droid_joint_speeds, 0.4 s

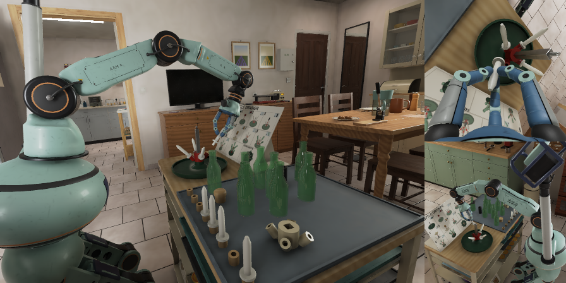R joints 10 52 54 4 93 -97, 519 -86 166, -45 13 -89, 10 99 9, 8, tips 0 -12 146, 11 6 146, -10 6 146. Torso joints 231. Base. Camera -53 -765 344, 59 77 -23, 78 -62 -6

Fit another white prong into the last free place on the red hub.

[-0.18, 0.23, -0.29, 0.03, 0.07, -0.22, 1.00, 0.000, 0.000, 0.000, 0.000, 0.000, 0.000, 0.000, 0.000, 0.000, 0.000, 0.000, 0.000, 0.000]
